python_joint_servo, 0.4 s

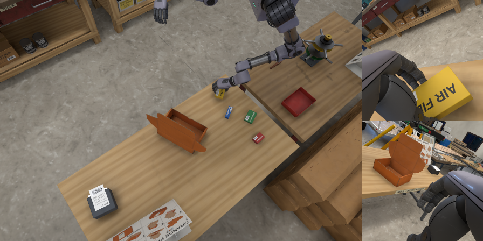R joints 25 11 100 65 -102 -41, 511 -168 1126, -11 29 -95, 36 90 24, 46, tips 15 16 124, 23 77 126, 5 77 125, -14 77 122, -35 78 110. L joints -43 -5 113 22 -39 -43, 181 200 843, 0 0 -100, -90 43 0, 53, tips 15 -10 124, 23 -79 126, 5 -79 125, -14 -79 121, -34 -73 109. Torso joints 648. Base. Camera 643 1031 2190, -11 -42 -90, -99 15 5
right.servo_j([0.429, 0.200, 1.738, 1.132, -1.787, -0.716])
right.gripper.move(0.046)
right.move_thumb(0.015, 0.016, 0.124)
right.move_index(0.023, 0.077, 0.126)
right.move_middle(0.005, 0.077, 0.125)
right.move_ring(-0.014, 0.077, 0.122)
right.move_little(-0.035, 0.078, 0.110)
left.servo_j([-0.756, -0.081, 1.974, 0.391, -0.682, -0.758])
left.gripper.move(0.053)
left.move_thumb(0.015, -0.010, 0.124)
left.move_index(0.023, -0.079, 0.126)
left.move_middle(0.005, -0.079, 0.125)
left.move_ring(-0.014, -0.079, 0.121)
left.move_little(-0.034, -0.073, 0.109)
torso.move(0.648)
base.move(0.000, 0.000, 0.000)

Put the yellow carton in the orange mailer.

right.move_ring(-0.014, 0.078, 0.121)
right.move_little(-0.034, 0.078, 0.110)
left.servo_j([-0.774, -0.064, 2.211, 0.232, -0.843, -0.475])
left.gripper.move(0.038)
left.move_thumb(0.016, -0.025, 0.123)
left.move_index(0.022, -0.069, 0.125)
left.move_middle(0.005, -0.075, 0.124)
left.move_ring(-0.014, -0.078, 0.121)
